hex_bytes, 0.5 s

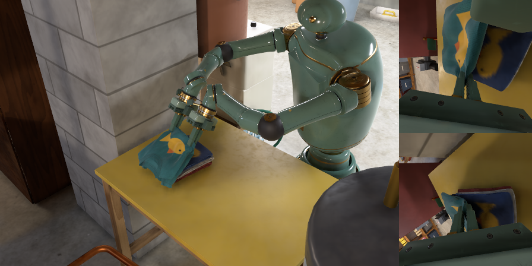R -137 968 1414, -45 83 -33, 68 56 47, 7. L -62 968 1310, -45 83 -33, 69 55 47, 6. Base. Camera 1098, -2 58 82, 100 3 0

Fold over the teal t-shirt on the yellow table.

7FF9BF82077383D80BF518029BD83D77883F816F4C800800800
